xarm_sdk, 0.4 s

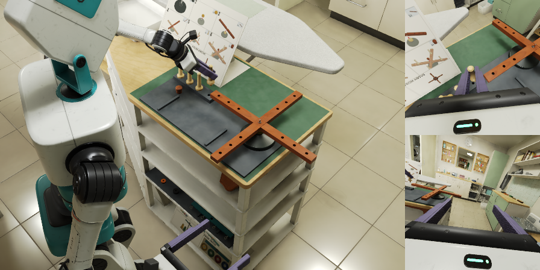R 286 -431 232, 95 30 -7, 31 -94 13, 128. L 569 268 137, 69 -6 -72, -8 -100 0, 15. Base. Camera 42 -877 1143, 27 63 -73, 92 -39 0
right.set_servo_cartesian([286.1, -430.8, 231.5, 119.1, -81.7, 78.9])
right.set_gripper_position(850)
left.set_servo_cartesian([569.2, 267.6, 136.7, 180.0, -44.0, -4.8])
left.set_gripper_position(101)
base.move(0.0, 0.0, 0.0)

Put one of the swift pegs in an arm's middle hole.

right.set_servo_cartesian([286.2, -430.9, 231.4, 119.2, -81.8, 78.8])
left.set_servo_cartesian([589.9, 199.5, 171.5, 180.0, -44.0, -11.6])
left.set_gripper_position(3)
base.move(-0.2, 0.0, 0.0)
